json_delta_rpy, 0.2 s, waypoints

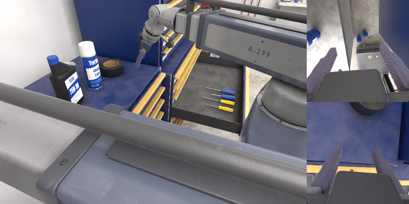R 560 -451 492, 45 -22 -86, 1 -97 25, 56. L 793 170 459, 0 0 -100, 0 -100 0, 80. Camera 220 242 849, 29 -74 -61, -93 -37 0

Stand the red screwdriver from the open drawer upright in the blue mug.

{"right": {"position": {"x": -36.8, "y": -49.8, "z": 9.4}, "rotation": {"roll": -5.0, "pitch": -1.9, "yaw": -0.4}}, "left": {"position": {"x": 0.4, "y": 0.4, "z": -0.3}}}
